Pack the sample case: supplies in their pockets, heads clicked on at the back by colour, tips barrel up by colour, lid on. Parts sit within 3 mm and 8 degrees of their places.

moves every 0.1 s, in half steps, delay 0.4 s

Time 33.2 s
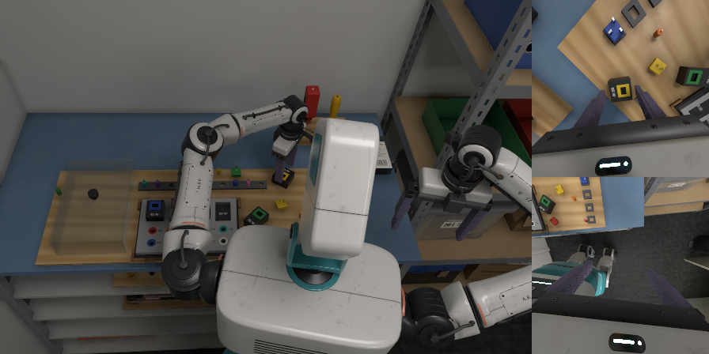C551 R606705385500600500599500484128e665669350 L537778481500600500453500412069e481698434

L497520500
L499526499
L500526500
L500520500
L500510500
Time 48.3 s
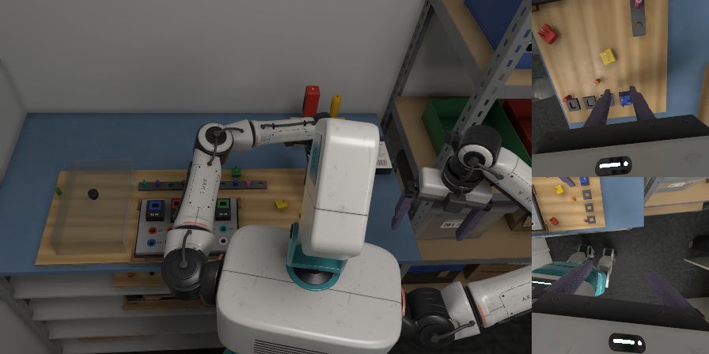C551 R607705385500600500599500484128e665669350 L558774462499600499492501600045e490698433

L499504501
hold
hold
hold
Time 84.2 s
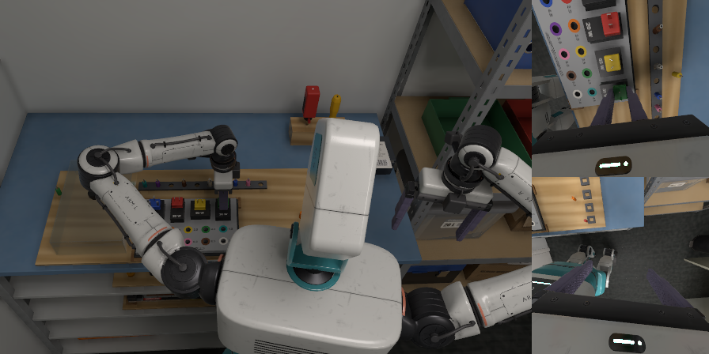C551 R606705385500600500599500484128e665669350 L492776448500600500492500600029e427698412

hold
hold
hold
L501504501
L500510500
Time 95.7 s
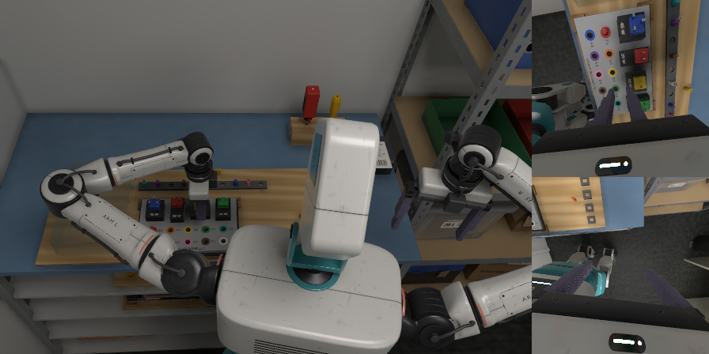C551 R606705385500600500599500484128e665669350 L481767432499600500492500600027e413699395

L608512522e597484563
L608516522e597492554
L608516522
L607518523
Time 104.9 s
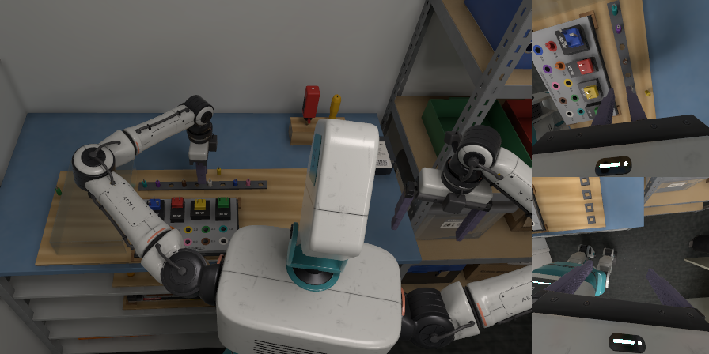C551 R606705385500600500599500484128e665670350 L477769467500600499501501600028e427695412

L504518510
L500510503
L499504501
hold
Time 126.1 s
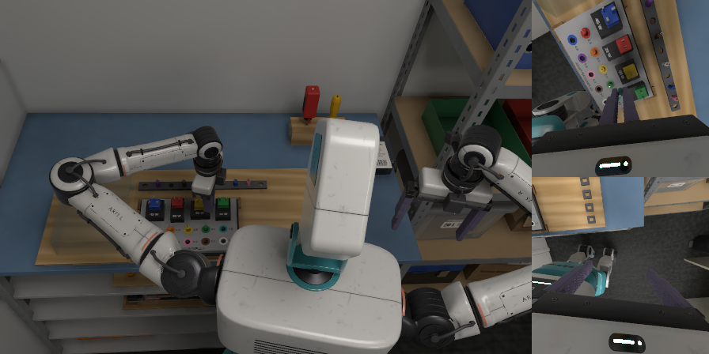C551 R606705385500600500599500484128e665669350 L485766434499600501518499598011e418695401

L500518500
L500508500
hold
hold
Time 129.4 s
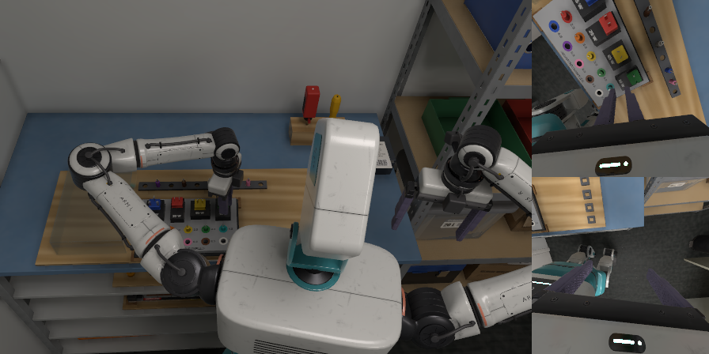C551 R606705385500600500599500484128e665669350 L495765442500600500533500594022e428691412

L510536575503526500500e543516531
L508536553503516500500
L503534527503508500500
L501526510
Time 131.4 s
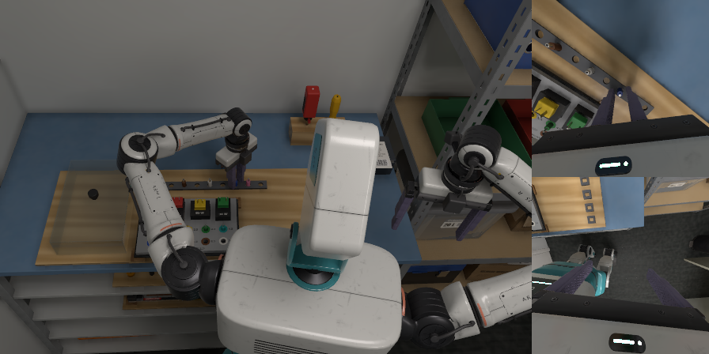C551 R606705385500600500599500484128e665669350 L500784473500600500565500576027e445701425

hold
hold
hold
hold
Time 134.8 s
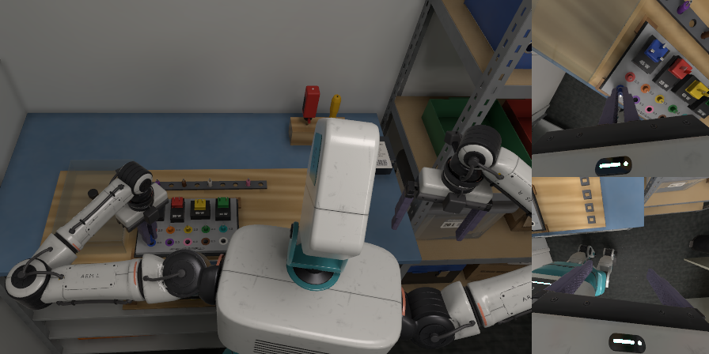C551 R606705385500600500599500484128e665669350 L444777415500600500565500576012e403720353

L500506500
L500512500
L500516500
L500516500
L500516500
L500512500
L500508500
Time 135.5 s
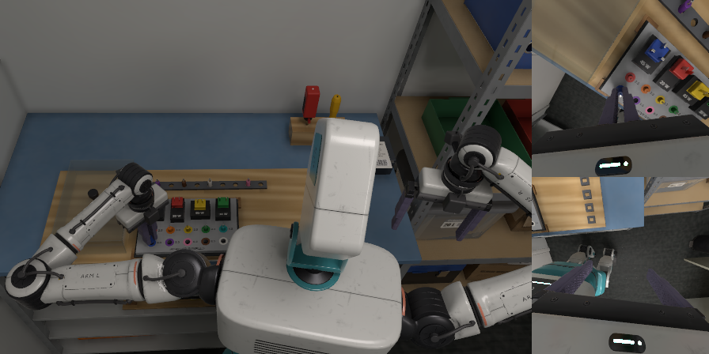C551 R606705385500600500599500484128e665669350 L444778415500600500565500576012e403720353

hold
hold
L500502500500498500510
hold
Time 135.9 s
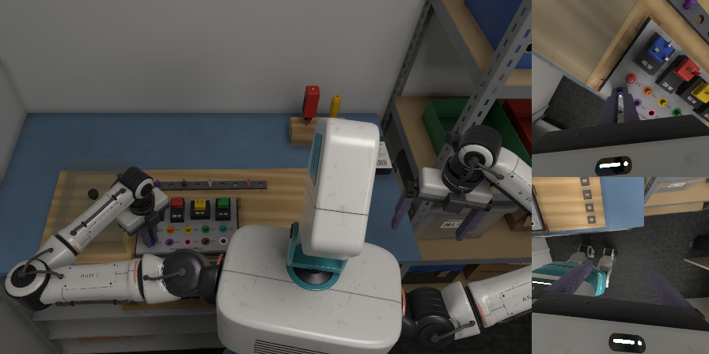C551 R606705385500600500599500484128e665669350 L444781415500600500565500576012e403720352

hold
hold
hold
hold
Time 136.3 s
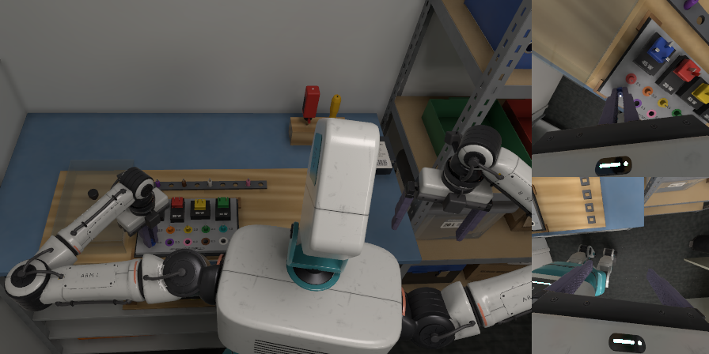C551 R606705385500600500599500484128e665669350 L444782415500600500565500576012e403720352

L500486500
L500462500
L500450508
L499452523
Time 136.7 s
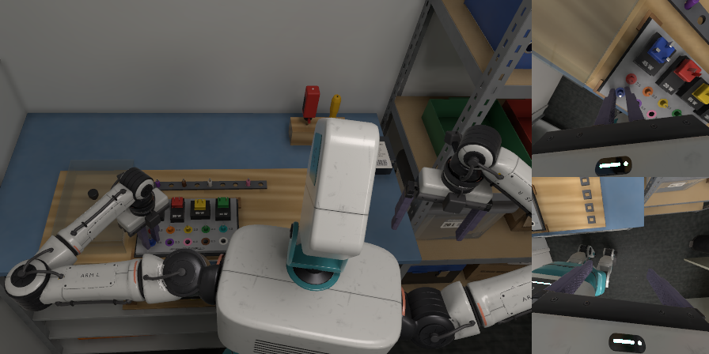C551 R606705385500600500599500484128e665669350 L444782415500600500565500576022e403720352

L497460547499502499506
L493468572
L493476589500500500500
L494484596
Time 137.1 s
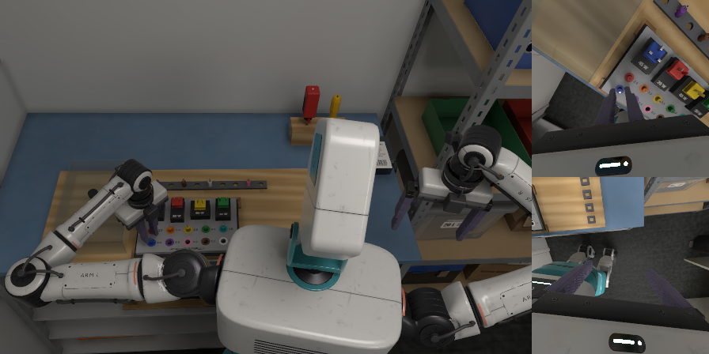C551 R606705385500600500599500484128e665669350 L444774417500600500565500576022e403719354

L494490596
L493498595
L492508597e526464569
L492520597e530468570
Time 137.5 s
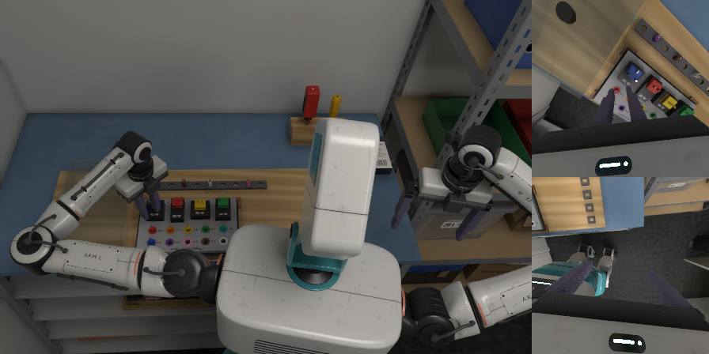C551 R606705385500600500599500484128e665669350 L442767433500600499565500576028e403712368

L493526589
L495536571
L494536549
L496534525
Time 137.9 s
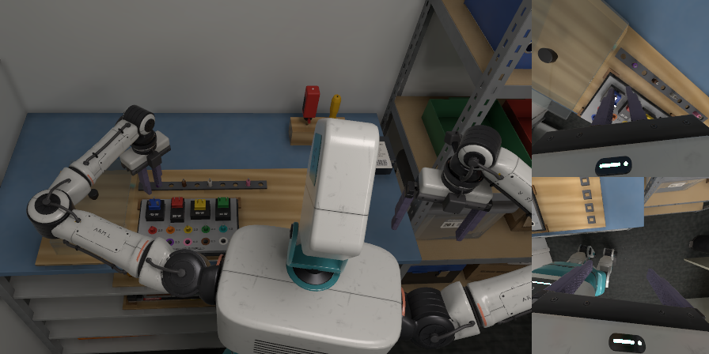C551 R606705385500600500599500484128e665669350 L441767455501600499565500576028e408704385

L498526510
L499514501
hold
L499502499
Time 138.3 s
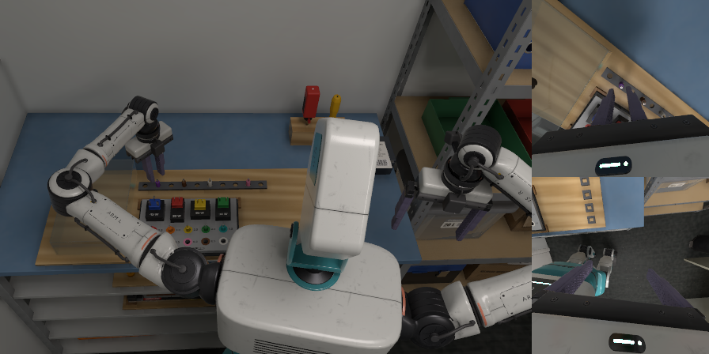C551 R606705385500600500599500484128e665669350 L440774468500600499565501576028e415701398

hold
hold
L500500500
L500506500
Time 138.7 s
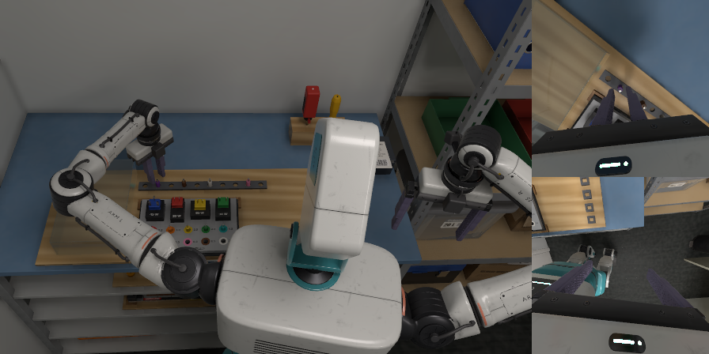C551 R606705385500600500599500484128e665669350 L440777469500600500565500576028e415702399

L500516500
L500524500
L500530500
L500526500
L500516500
L500506500
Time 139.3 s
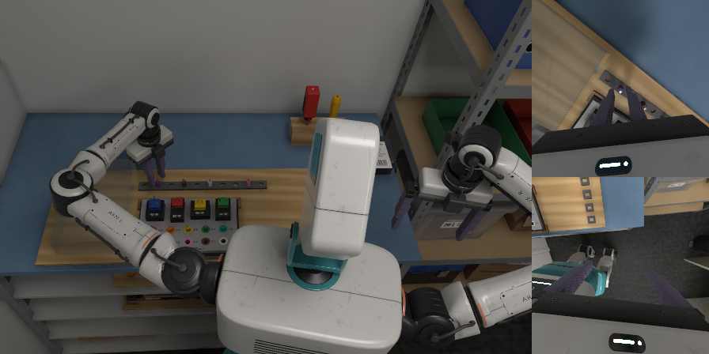C551 R606705385500600500599500484128e665669350 L440780469500600500565500576028e415703399

L500502500
L500500500500500500473
hold
hold
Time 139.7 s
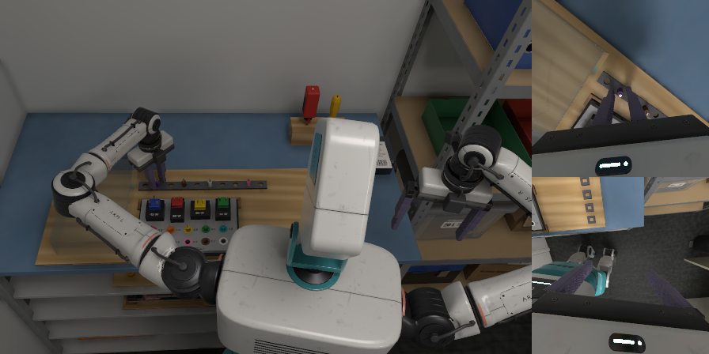C551 R606705385500600500599500484128e665669350 L440784469500600500565500576028e415704399

hold
hold
hold
hold
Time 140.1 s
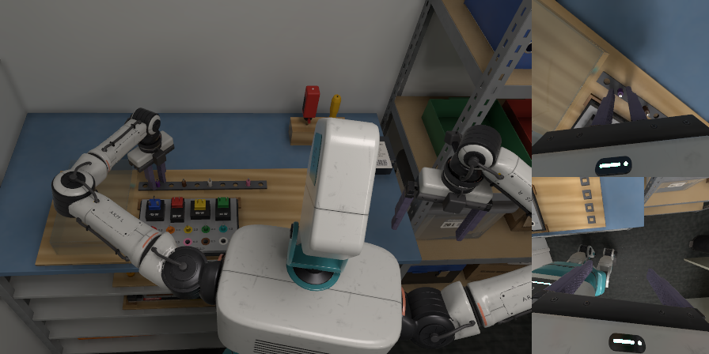C551 R606705385500600500599500484128e665669350 L440784469500600500565500576012e415704399

hold
L500480500
L500456497
L505442485e492480483
L510436469
L516436447
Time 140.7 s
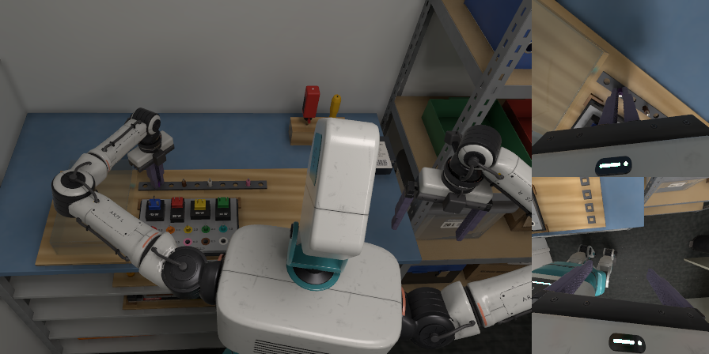C551 R606705385500600500599500484128e665669350 L440784469500600500565500576012e415704399

L522442427
L525456416
L527472412
L527492412
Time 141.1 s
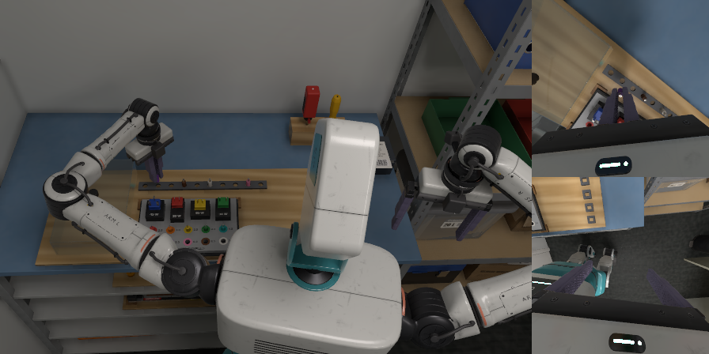C551 R607705385500600500599500484128e665669350 L441771464500600501565499576012e413701395

L528506413
L528518413
L527526412
L525532416
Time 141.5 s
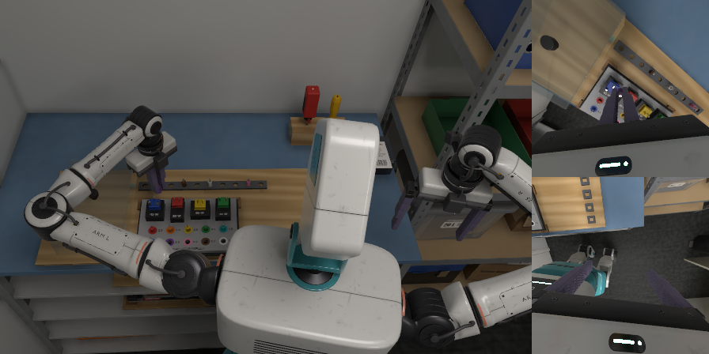C551 R606705385500600500599500484128e665669350 L447762445500600501565499576012e407704384

L524534426
L517534448
L509532472
L505528487
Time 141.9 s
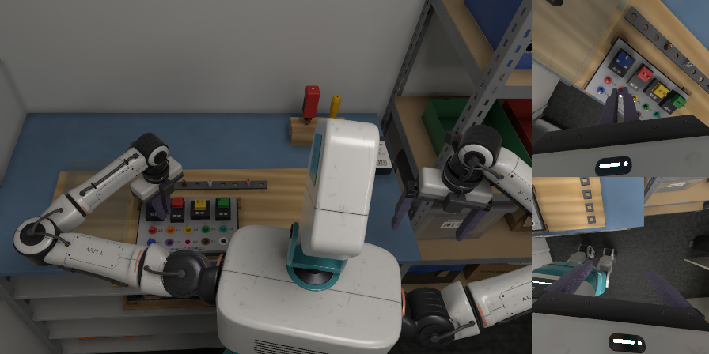C551 R606705385500600500599500484128e665669350 L453766426500600501565500576012e404710372

L502524496
L500516500
Le500508497
hold
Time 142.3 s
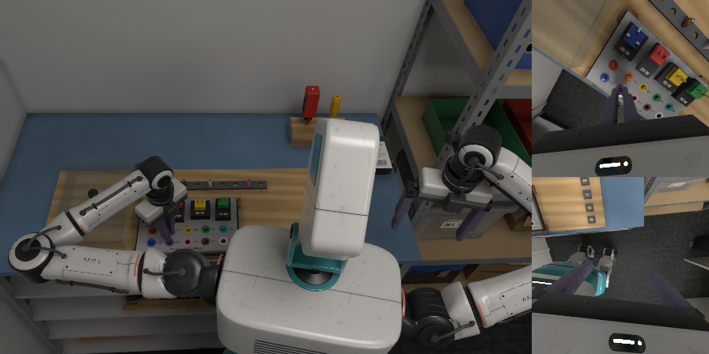C551 R606705385500600500599500484128e665669350 L456774417500600500565500576012e403714364

L500500500
hold
hold
L500504500
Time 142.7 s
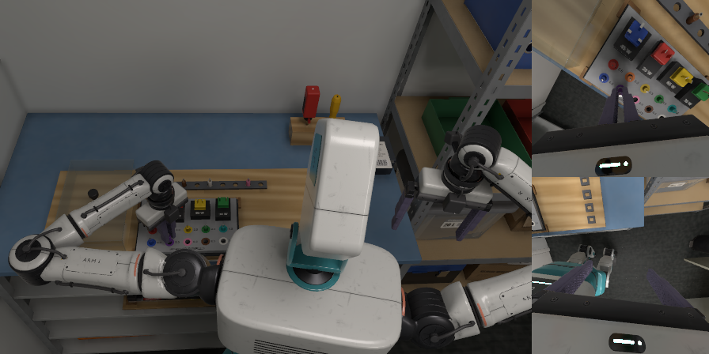C551 R606705385500600500599500484128e665669350 L456776416500600500565500576012e403715364

L500506500
L500510500
L500516500
L500518500
L500516500
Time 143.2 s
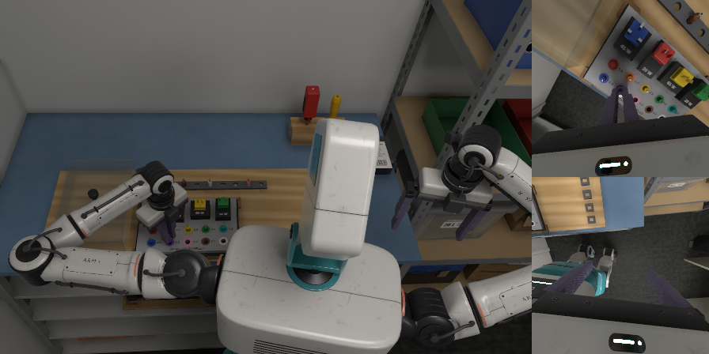C551 R606705385500600500599500484128e665669350 L456777416500600500565500576012e403715364

L500512500
L500506500
hold
hold
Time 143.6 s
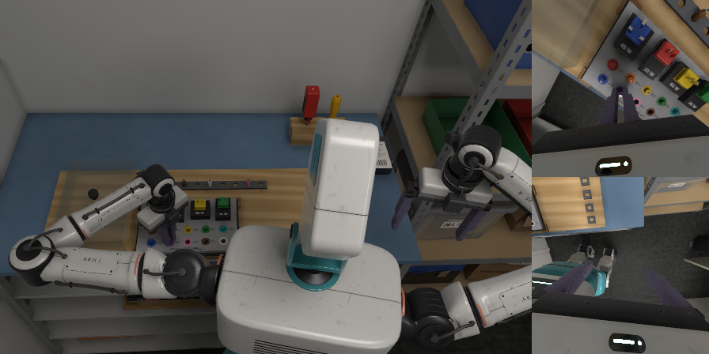C551 R606705385500600500599500484128e665669350 L456780416500600500565500576012e403715364

L500502500500500500510
hold
hold
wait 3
L500490500
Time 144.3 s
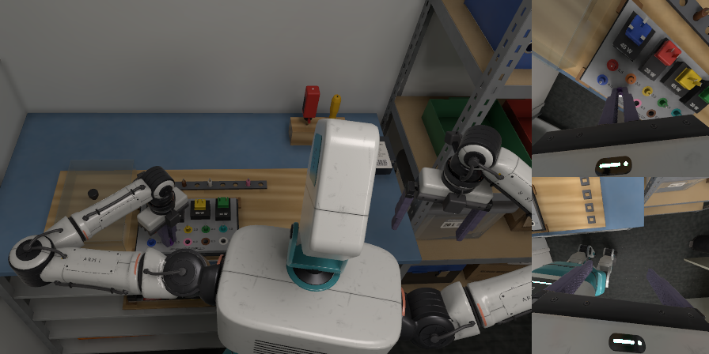C551 R606705385500600500599500484128e665669350 L456781416500600500565500576012e403715363

L500472500
L501460501
L505456506
L519460523500500500506
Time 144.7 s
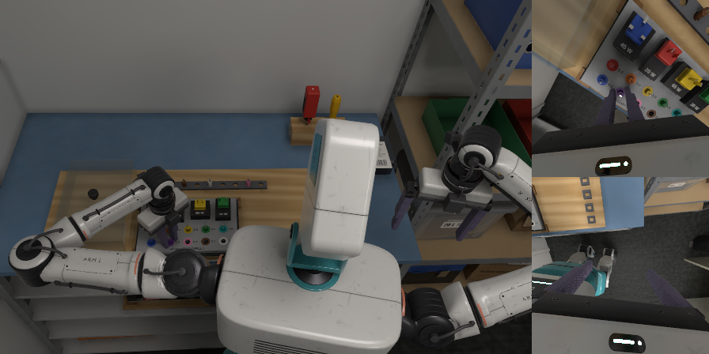C551 R606705385500600500599500484128e665669350 L456781416500600500565500576022e403715363

L541470547
L559476563
L568480573e537438607
L572486577
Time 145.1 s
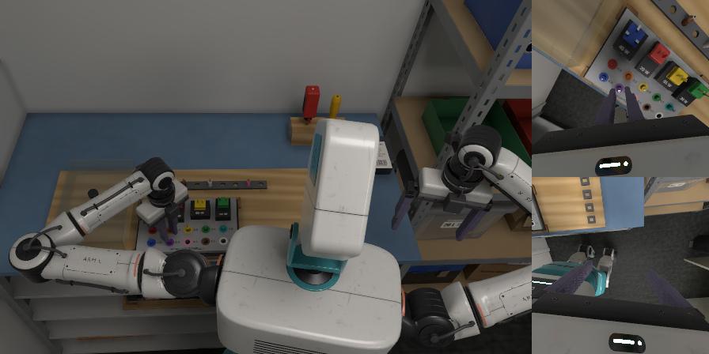C551 R606705385500600500599500484128e665669350 L457773417500600500565500576022e403714365

L574488579
L574494579
L574496579
L572502577
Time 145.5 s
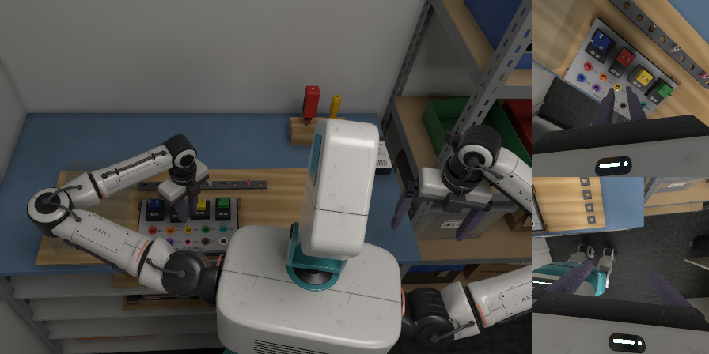C551 R606705385500600500599500484128e665669350 L470767432500600500565501576028e408703385

L572506580e575482569
L571514579e579488564
L571522579
L565528573
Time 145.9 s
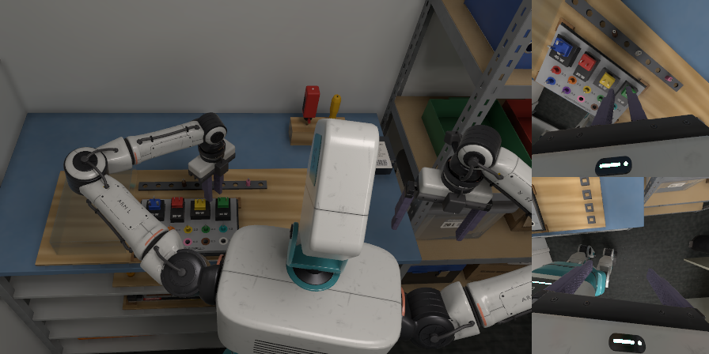C551 R606705385500600500599500484128e664669350 L489766451500600499565501576028e427693411

L553532560
L534532542
L516530523
L504522510
